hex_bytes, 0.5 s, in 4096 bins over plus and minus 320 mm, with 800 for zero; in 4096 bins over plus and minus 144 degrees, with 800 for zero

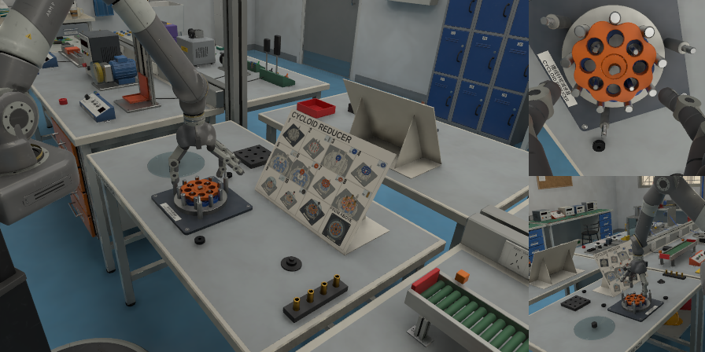R -185 604 1097, 2 100 7, 97 -4 25, 112, tips 0 -76 177, 30 122 160, 0 59 178, -30 120 161. Base. Camera 722, 1 48 87, 100 -2 0

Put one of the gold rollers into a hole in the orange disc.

5FD8D17AE7F97FA83A8818008738028008008008007797FF800800800800800800
